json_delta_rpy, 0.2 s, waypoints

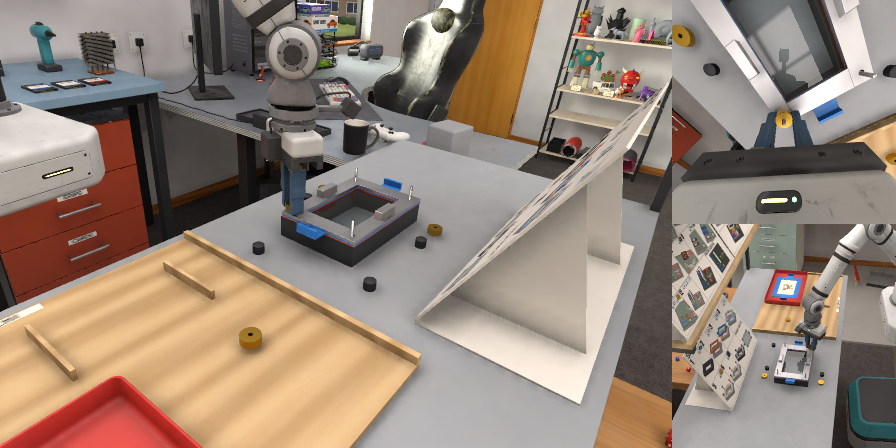R 505 283 59, 0 0 -100, 85 -53 0, 22. Base. Camera 881 -238 369, -44 77 -47, 85 52 6

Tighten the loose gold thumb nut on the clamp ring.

{"arm": {"position": {"x": 1.1, "y": 1.1, "z": -0.1}, "rotation": {"roll": 0.0, "pitch": 0.0, "yaw": -29.5}, "grip": 0.12}, "base": {"forward": 0.1, "left": 0.0, "turn_left": 0.0}}
